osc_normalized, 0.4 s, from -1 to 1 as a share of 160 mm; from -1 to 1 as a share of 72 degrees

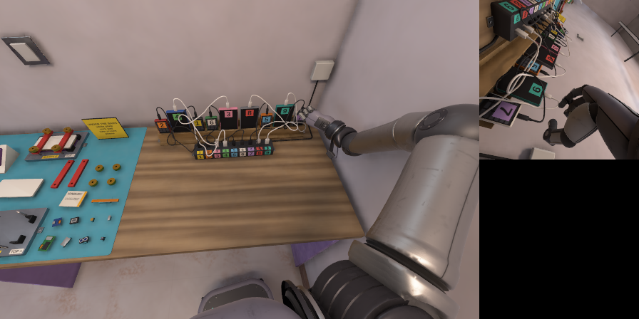R 596 -402 1025, 93 -26 -25, 34 89 32, 15, tips 14 20 91, 14 59 92, 6 37 62, -8 34 55. Base. Head -15 53. Camera 121 -22 1485, 58 -15 -80, -26 -97 0

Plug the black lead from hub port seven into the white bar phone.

[-0.280, 0.292, -0.300, -0.072, 0.198, 0.007, -0.46, 0.003, -0.140, 0.074, -0.009, 0.140, 0.077, 0.000, 0.000, 0.000, 0.000, 0.000, 0.000, 0.000, 0.000, 0.000, 0.000, 0.000]
